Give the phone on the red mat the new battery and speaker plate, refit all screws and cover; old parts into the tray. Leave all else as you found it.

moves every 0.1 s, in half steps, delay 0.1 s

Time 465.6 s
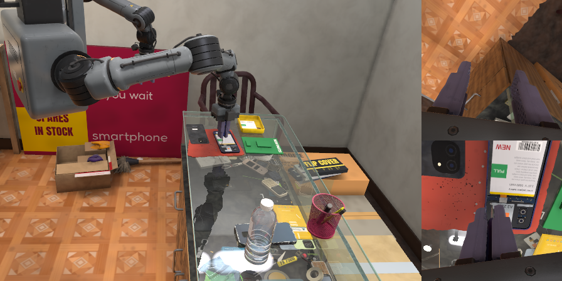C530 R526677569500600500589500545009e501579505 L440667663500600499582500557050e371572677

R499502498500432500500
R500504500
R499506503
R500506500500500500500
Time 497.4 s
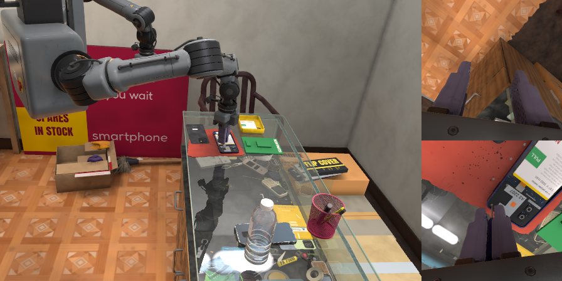C530 R527678560500600500555500583009e501579496 L440667663500600499582500557050e371572677

hold
hold
hold
hold
hold
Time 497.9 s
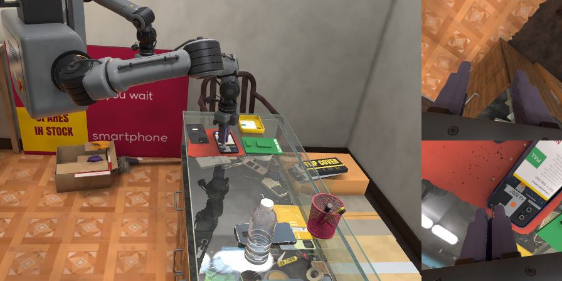C530 R527678560500600500555500584009e501579496 L440667663500600499582500557050e371572677

R498504501500522500500
R498504501500548500500
R500504500500570500500
R500504500500586500500
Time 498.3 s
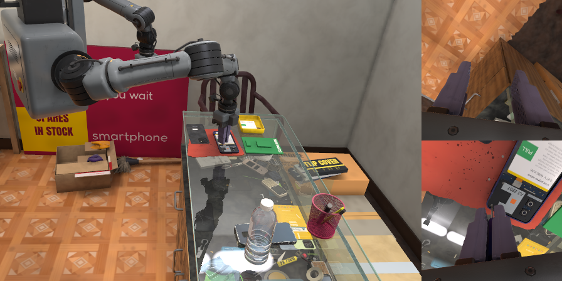C530 R527678560500600500573500568009e502580496 L440667663500600499582500557050e371572677

R502504499500602500500
R502504499500612500500e504518500
R502504499500618500500
R502504499500618500500
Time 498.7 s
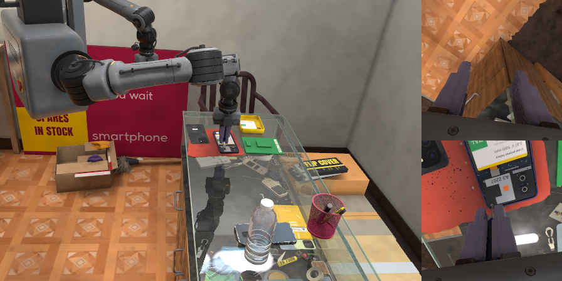C530 R527678560500600500600500496009e503584495 L440667663500600499582500557050e371572677

R502504499500618500500e502510496
R501504497500618500500e500498500
R501504497500618500500
R501504497500618500500e500502500
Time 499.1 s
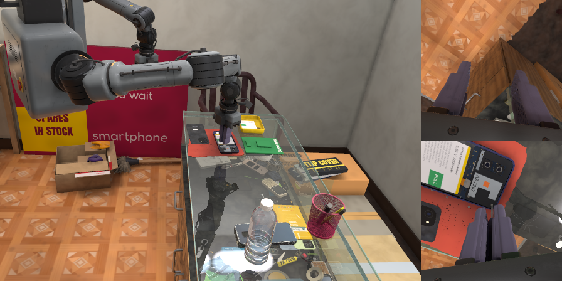C530 R528678560500600500559500419009e503586494 L440667663500600499582500557050e371572677

R501504497500618500500e499498498
R498504497500618500500e499498498
R498504497500620500500e500500500
R498504497500618500500
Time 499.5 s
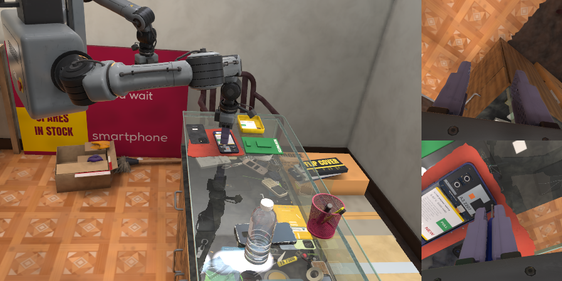C530 R528678559500600500473500404009e503586494 L440667663500600499582500557050e371572677

R496504498500618500500e500500500
R496504498500620500500
R497504499500618500500e500500500
R497504499500618500500e499496503
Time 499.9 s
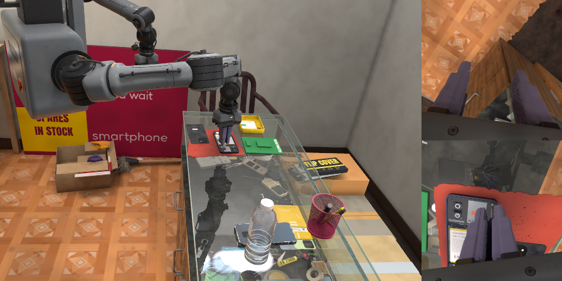C530 R527678559500600500413500451009e503586493 L440667663500600499582500557050e371572677

R496504500500618500500
R496504500500618500500e500500500
R496504500501620502500
R497504502501618502500e500500500
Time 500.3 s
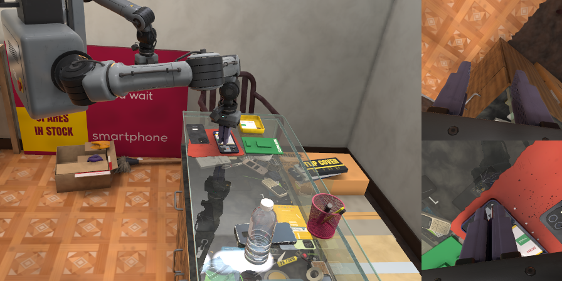C530 R527678559500600500412500548009e503586493 L440667663500600499582500557050e371572677

R497504502500608500500e498492505
R498504501500590500500
R498504501500552500500
R498504501500518500500
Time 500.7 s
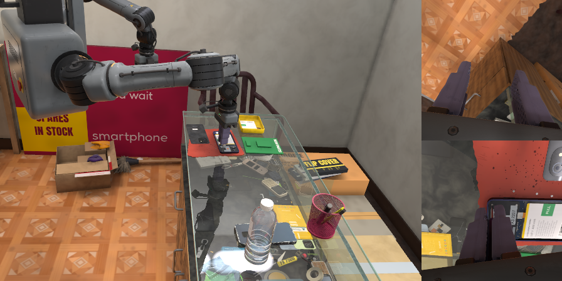C530 R526678559500600500466500594009e503586493 L440667663500600499582500557050e371572677

hold
hold
hold
hold
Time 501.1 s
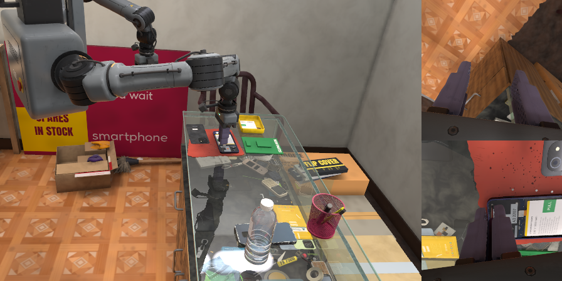C530 R526678559500600500470500595009e503586493 L440667663500600499582500557050e371572677

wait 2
R500498500
R499492498501492502500
R499492498500452500500
R501496497500406500500e496480505
R502500499500386500500
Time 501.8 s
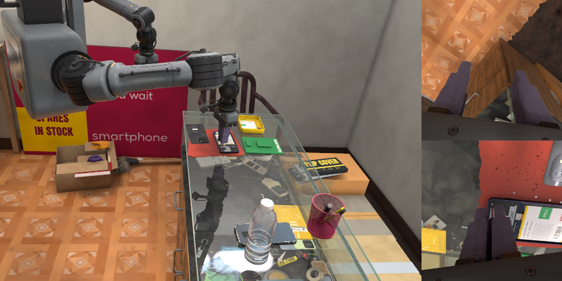C530 R526677559500600500446500584009e503586493 L440667663500600499582500557050e371572677

R503500498500384500500
R503500498500384500500e495478507
R503500501500384500500
R504498502500384500500
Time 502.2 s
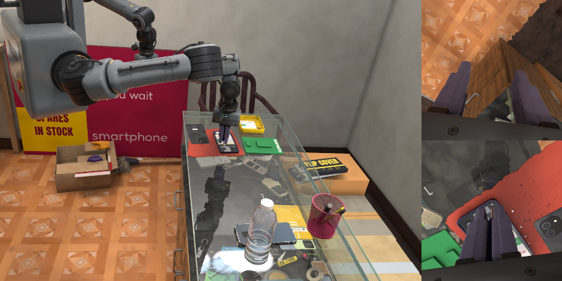C530 R527676558500600500401500511009e502581494 L440667663500600499582500557050e371572677

R503500501499384498500e498496505
R503498501500382500500
R501500502500382500500e500502500
R502500503500382500500
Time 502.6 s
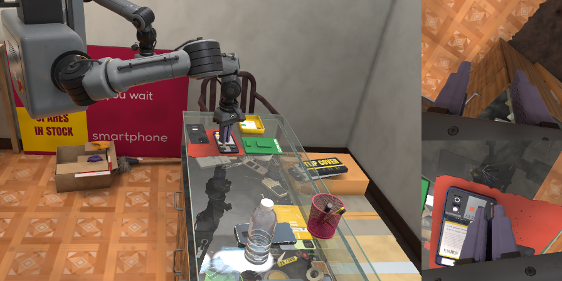C530 R527676559500600500422500437009e501579495 L439667663500600499582500557050e371572677

R501502502500384500500e501502502
R501500502500384500500
R501500502500384500500e502504499
R499498503500382500500
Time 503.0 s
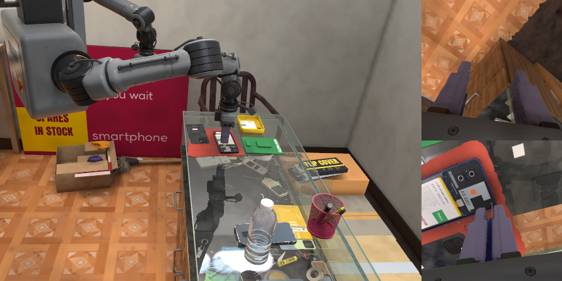C530 R528676559500600500512500401009e501579496 L440667663500600499582500557050e371572677

R498500501500382500500e500502500
R498500504500384500500
R497502502500384500500e502504499
R498498501500382500500
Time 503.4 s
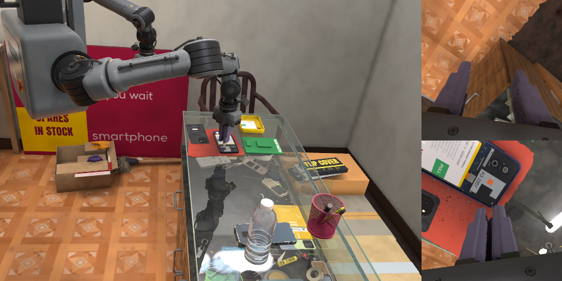C530 R527676560500600500585500448009e501579496 L440667663500600499582500557050e371572677

R497500499500384500500e500500500
R498500501500384500500
R497504499500382500500e502506499
R497502499500382500500
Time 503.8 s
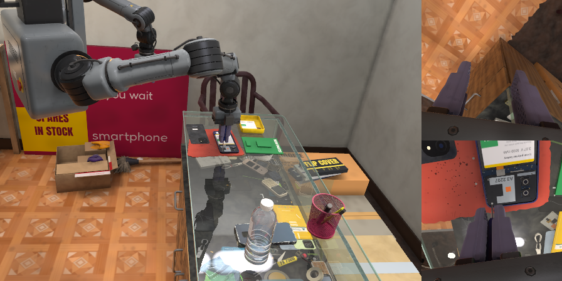C530 R527677560500600500594500534009e501578496 L439667663500600499582500557050e371572677

R498504497498392501500
R499502498500434500500
R500504500500478500500
R500504500500496500500
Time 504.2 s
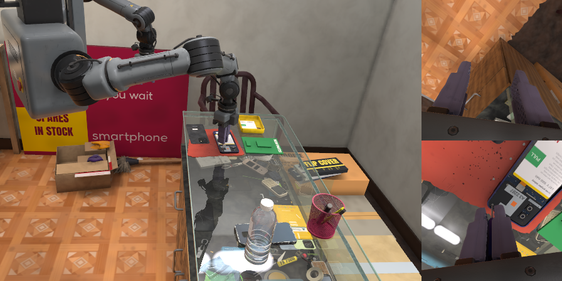C530 R526677560500600500557500582009e501577496 L440667663500600499582500557050e371572677

R500506500500502500500
R501504502500522500500
R501504502500546500500
R500504500500568500500
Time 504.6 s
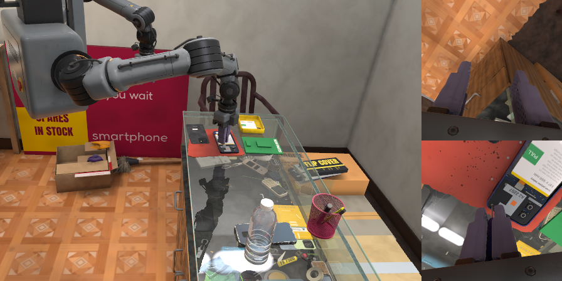C530 R527678560500600500564500577009e501578497 L440667663500600499582500557050e371572677

R500504500500586500500
R502504499500602500500
R502504499500614500500e504518495
R502504499500618500500
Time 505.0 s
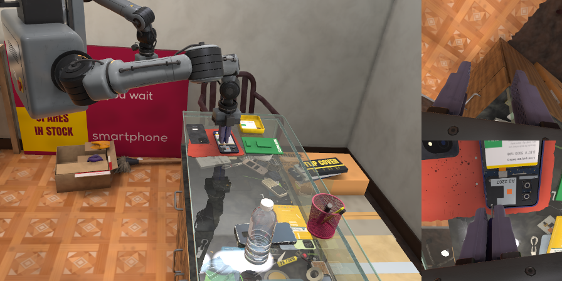C530 R527678560500600500598500518009e502582496 L440667663500600499582500557050e371572677

R502504499500618500500
R502504499500618500500e504518491
R501504497500620500500e502510496
R501504497500620500500e500500496
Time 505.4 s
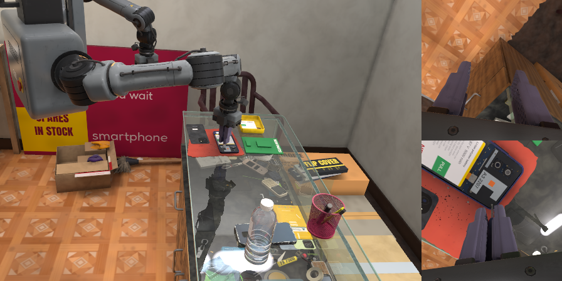C530 R528678560500600500576500435009e503586495 L440667663500600499582500557050e371572677

R501504497500618500500
R500504496500618500500e501504497
R498504497500620500500e500498500
R498504497500618500500e500498500
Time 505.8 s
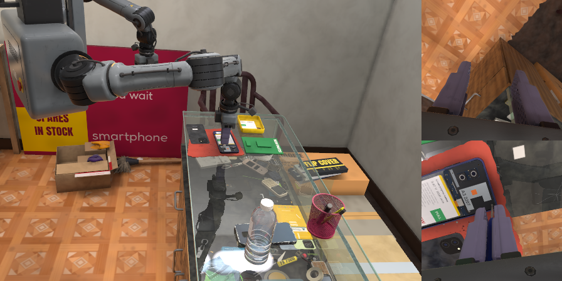C530 R528678559500600500495500400009e503586494 L440667663500600499582500557050e371572677

R498504497500618500500e500500500
R496504498500620500500
R496504498500620500500e500500500
R496504498500618500500
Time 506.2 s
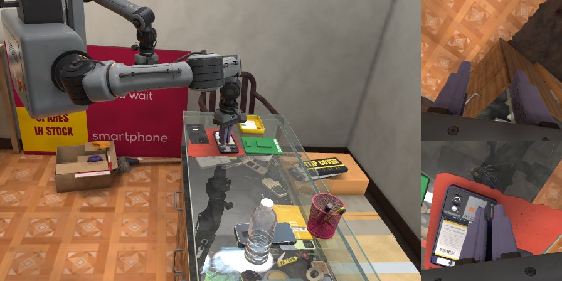C530 R528678559500600500419500442009e503587493 L440667663500600499582500557050e371572677

R497504499500618500500e499498503
R497504499501620502500e499496503
R496504500501618502500
R496504500500618500500e500500500
